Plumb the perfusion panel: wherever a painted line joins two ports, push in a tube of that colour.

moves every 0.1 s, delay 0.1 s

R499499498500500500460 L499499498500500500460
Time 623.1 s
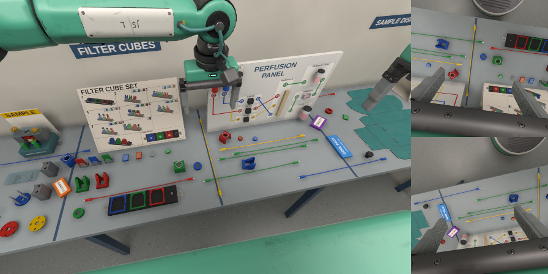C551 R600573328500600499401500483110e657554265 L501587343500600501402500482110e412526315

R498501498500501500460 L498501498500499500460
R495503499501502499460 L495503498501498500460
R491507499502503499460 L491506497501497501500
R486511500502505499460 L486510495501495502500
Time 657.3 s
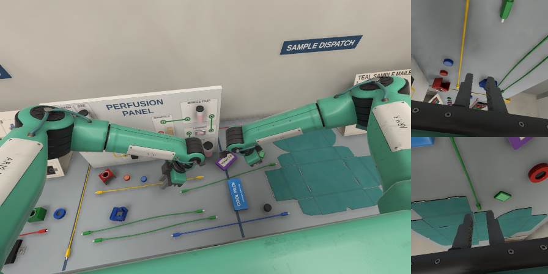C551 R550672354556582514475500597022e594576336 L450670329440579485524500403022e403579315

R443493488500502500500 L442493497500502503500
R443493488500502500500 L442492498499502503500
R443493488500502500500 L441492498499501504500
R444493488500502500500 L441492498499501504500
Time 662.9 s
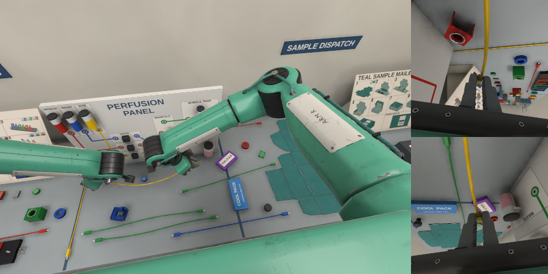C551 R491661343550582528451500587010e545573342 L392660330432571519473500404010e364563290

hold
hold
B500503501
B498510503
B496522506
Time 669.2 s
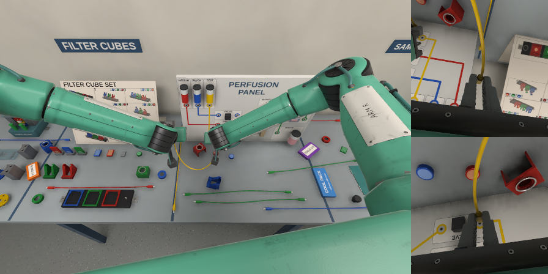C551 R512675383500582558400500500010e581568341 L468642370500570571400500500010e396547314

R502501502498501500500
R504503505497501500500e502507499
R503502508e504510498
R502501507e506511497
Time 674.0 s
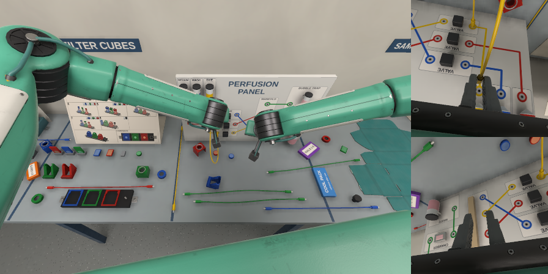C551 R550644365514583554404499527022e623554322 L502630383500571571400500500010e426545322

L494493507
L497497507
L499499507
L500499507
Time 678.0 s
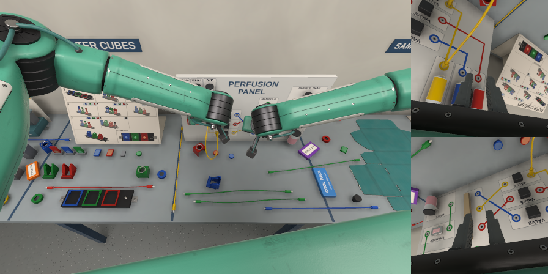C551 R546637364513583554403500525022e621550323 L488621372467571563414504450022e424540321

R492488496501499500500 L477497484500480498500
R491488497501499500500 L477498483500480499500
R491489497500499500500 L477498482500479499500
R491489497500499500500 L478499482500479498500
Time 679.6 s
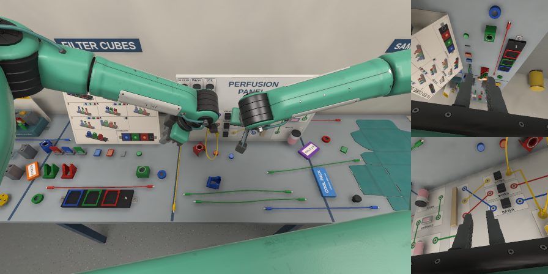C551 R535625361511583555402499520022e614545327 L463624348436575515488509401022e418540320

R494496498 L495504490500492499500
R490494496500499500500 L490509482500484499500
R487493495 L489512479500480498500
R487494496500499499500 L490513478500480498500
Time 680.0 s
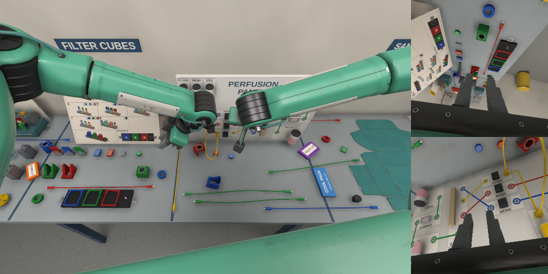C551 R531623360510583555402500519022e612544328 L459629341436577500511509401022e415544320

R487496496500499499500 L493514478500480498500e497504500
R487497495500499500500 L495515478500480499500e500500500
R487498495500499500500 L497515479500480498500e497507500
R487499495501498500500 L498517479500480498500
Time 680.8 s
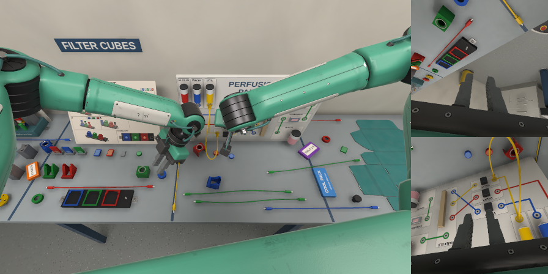C551 R521623357509583556401500516022e602544334 L459643325450580466564507424022e409553319

R489505495 L504519483500480498500
R489505496500499500500e487501506 L505518483500480498500
R489506496500499500500 L506519483500480498500e488526495
R489507496501498500500 L507519484500480498500
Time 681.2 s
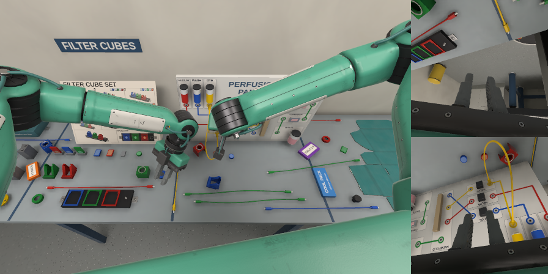C551 R517626357508582556401500514022e597545336 L461651320463581454582505443022e404562317

R490508496 L507520485500480498500
R490507497 L508519486500480498500
R491508496500499500500 L509519486500480498500
R491508496 L509521488500480498500
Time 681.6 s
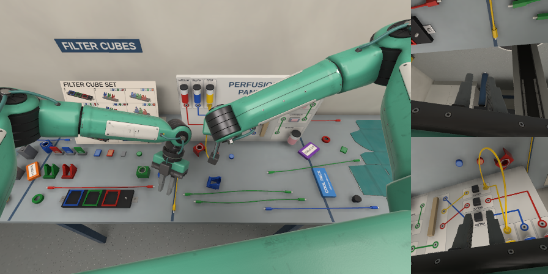C551 R513630355507582557401500513022e593548338 L464659314480581446595503469022e399571314

R491509496500499500500 L508524490500481498500
R491509497500499500500 L506527493500482498500
R493508497 L504529495500485498500
R494507498500499500500 L502528497500489499500
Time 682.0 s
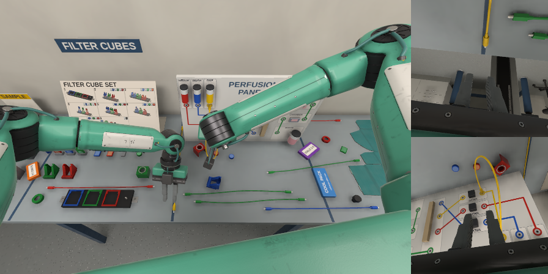C551 R510634355507582557401500511022e589551340 L467671311496582442600500494022e395580311

R496505498 L502521498501494500500
R497503498 L501513499501497500500
L501506499
hold
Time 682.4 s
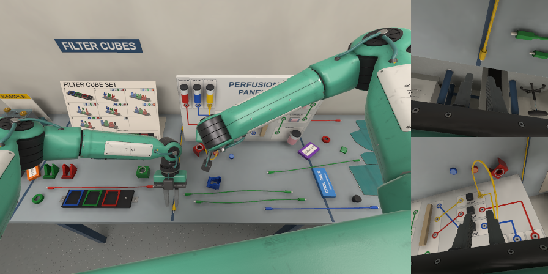C551 R508636354506582557401500511022e587552340 L468678311500582443600500501022e395584310

hold
hold
L500504501
L500510504
L500517505
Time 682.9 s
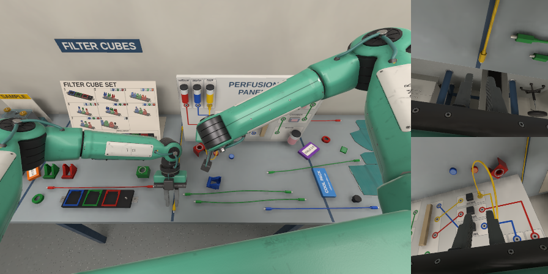C551 R508635354506582557401500511022e587552340 L468681312500582443600500500022e396585310

L500521504
L500520502
L500515500
L500509499
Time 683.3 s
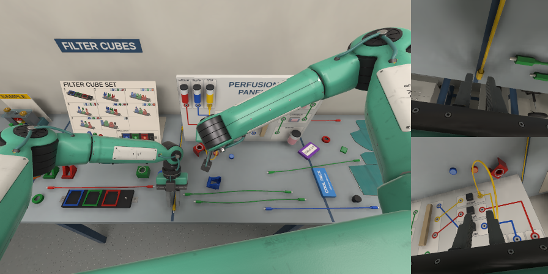C551 R508636354506582557401500511022e587552340 L467688313500582442600500500022e399591309

L500505499
hold
hold
hold
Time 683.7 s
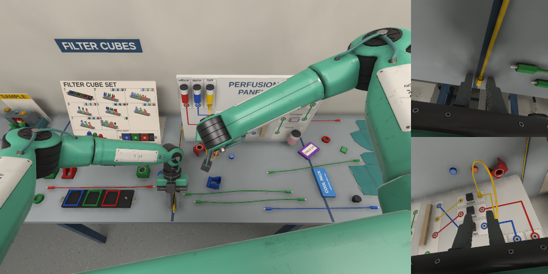C551 R508636354506582557401500511022e587552340 L467689313500582443600500500022e400591309

L500498499
L500497498
L500498498
L499501498
L499501498
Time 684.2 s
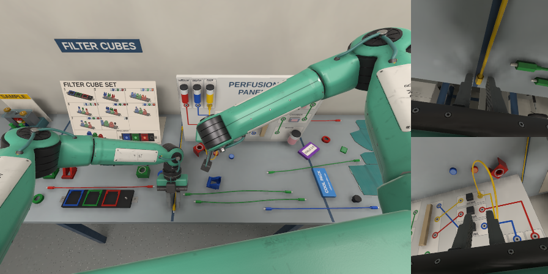C551 R508635354506582557401500511022e587552340 L467689313500582443600500500022e400591309

hold
hold
L500499499500500500478
hold
hold
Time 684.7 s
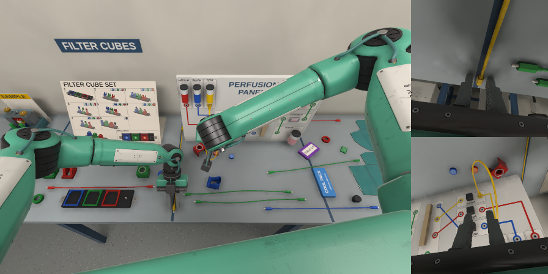C551 R508636354506582557401500511022e587552340 L467689313500582443600500500010e399591309

hold
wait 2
L500495499
L500489499
R497497501 L499480497500501500500
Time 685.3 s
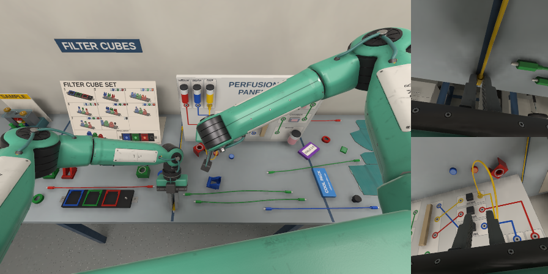C551 R508635354506582557401500511022e587552340 L467686313500582443600500500010e399590309

R492494504 L497472494
R483490511 L494468488500502500500
R475488517 L490469479500502500500
R466491523 L485477470500503500500e479481495
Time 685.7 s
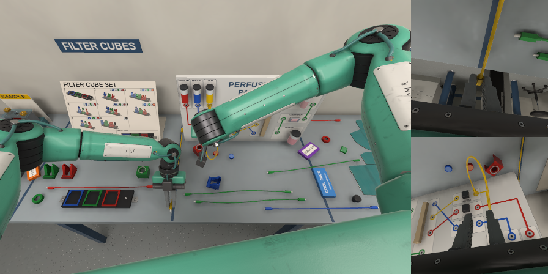C551 R500632360506582557401500511022e582550341 L464674306499582443600500498010e392582309

R461497527 L482486463500503500500
R460507528 L482493460499503500500
R463517527 L482497461499502500500
R466526525501499500500 L486499468500502500500
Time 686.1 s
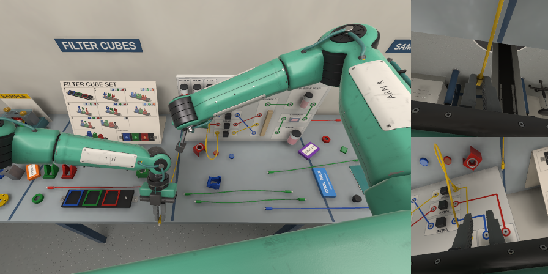C551 R484636372507582556401501511022e568553344 L457671291497582443600500494010e383578305

R469532523 L490500476
R473537520 L494499485
R476540519 L498499492499501500500
R478542517
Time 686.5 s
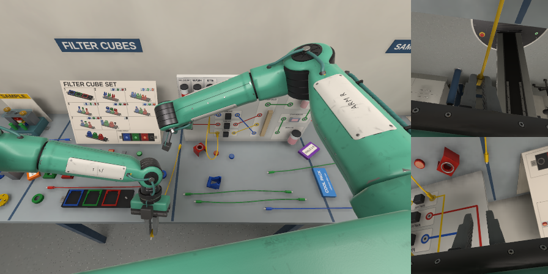C551 R474650380507582557401501510022e554564344 L455671285496582443600500492010e380578302

R481543514
R486542510
R491541507
R496537503
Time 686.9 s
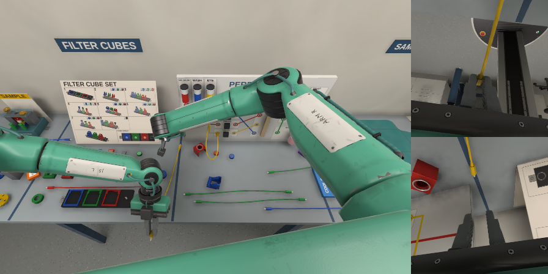C551 R467668385506582557401501510022e543577341 L455672285496582443600500492010e380578302

R499532501
R500522499
R501514499
R501505499
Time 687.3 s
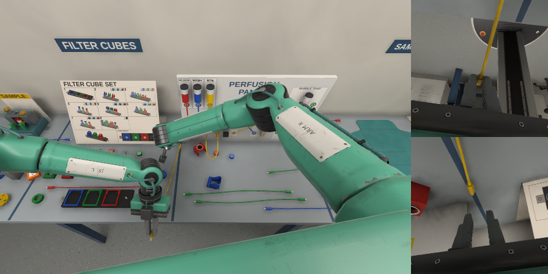C551 R466679386506582557401500510022e540584338 L455672285496582443600500492010e380578302

hold
R501499499
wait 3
R502499499
L502499500
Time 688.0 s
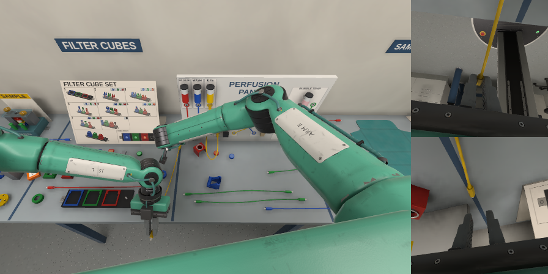C551 R466679386506582557401500510022e540584338 L455672285496582443600500492010e380578302

hold
hold
hold
R502500496500501500500
R503503493
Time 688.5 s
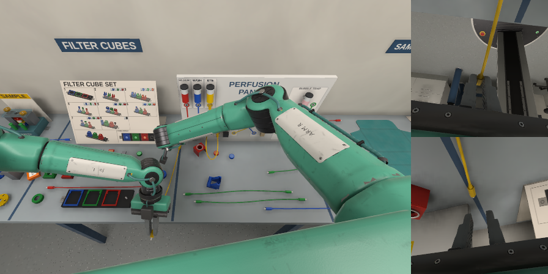C551 R466679386506582557401500510022e540584338 L455672286496582443600500492010e380578302

R504508491500502500500
R504512491
R503516493500502500500
R502518496
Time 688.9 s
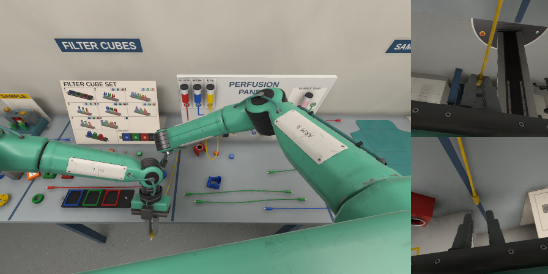C551 R467683383507582557401500513022e540587337 L455672286496582443600500492010e380578302

R501516498
R501511499
R501507499
R501503499
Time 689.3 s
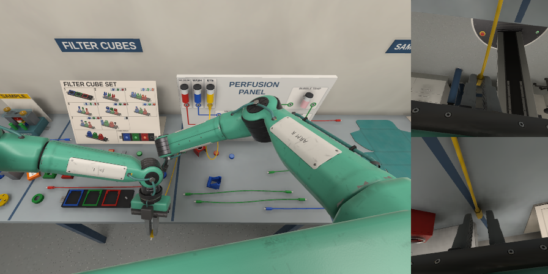C551 R468690382508582557401501513022e538591335 L455672286496582443600500492010e380578302

hold
hold
R501500501
R502502503
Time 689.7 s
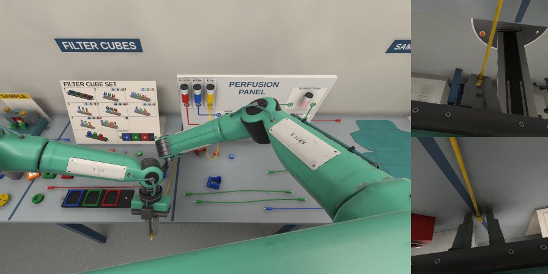C551 R468691383508582557401500513022e538592335 L455672286496582443600500492010e380578302

hold
hold
R501501501
hold
R501501501500500500478
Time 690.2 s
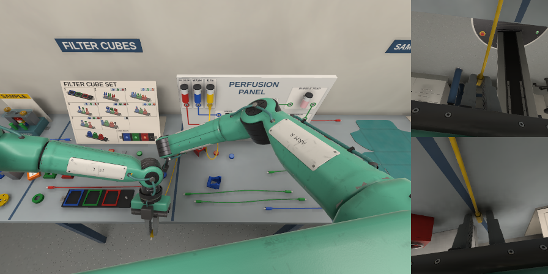C551 R468691383508582557401500513022e538592336 L455672286496582443600500492010e380578303

R501500501
hold
hold
hold
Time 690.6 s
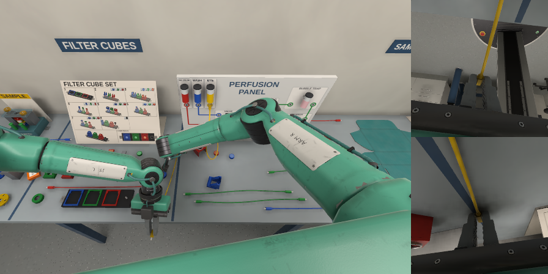C551 R468691383508582557401500513010e538592335 L455672286496582443600500492010e380578303

R502496499 L501496499501502500500
R502490498 L501491500501504500500
R500479497 L502484501500509500500
R500470496 L503477502500513501500
R501462495500499500500 L503471503500516501500
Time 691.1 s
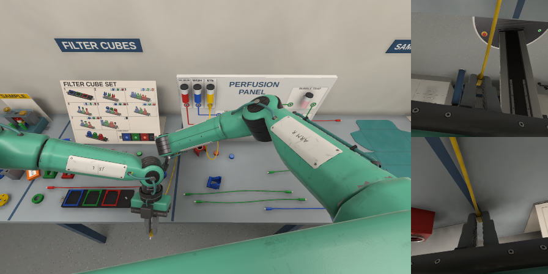C551 R468683382508582557401500513010e540587337 L456666286489582444598500480010e383574305

R503455494500498500500 L503468504500518500500
R506451492500498500500 L504466505499520500500
R508451491500498500500 L503465505500520500500
R511452491500498500500 L503464505500520500500
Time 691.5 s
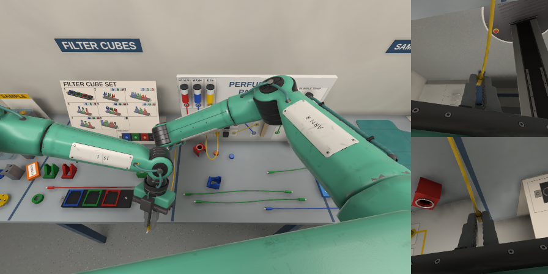C551 R469667380506582557401500511010e547573342 L457654288476582448590500457010e389565310

R513452490500498500500 L503465505500520501500e517473511
R513452489500498500500 L504465505500520501500e518473511
R513452489500498500500e511482503 L505465505500520500500e517474508
R513452490499498500500 L504465505500520500500
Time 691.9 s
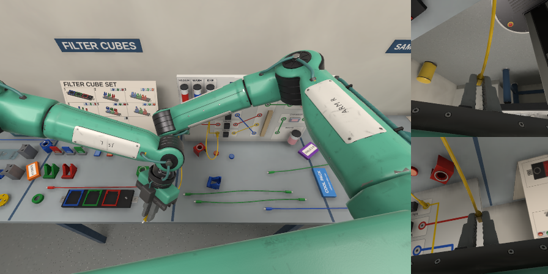C551 R474644376504582557400500507010e557561344 L458637291460582459572500430010e396554314

R514453490499498500500e520466500 L503465506500520501500
R513451491500498500500 L504464506500520501500
R512453489500498500500 L504465506500520500500
R513453489500498500500 L504465506500520500500e512471500
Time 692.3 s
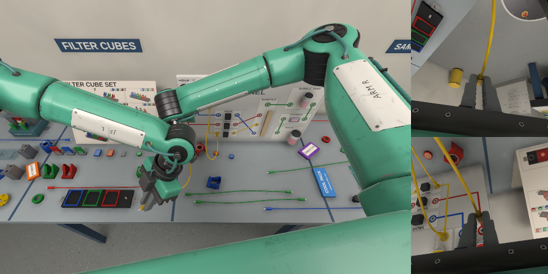C551 R479627372502582557400500504010e566547344 L459624294450582471551501414010e402543316

R512453490500498500500 L504465506500519500500e516460497
R511457491499498500500 L504469506500517500500e515460495
R510463492 L503473504500515500500e512464493
R507473494500499499500 L502481503500511500500e509473494
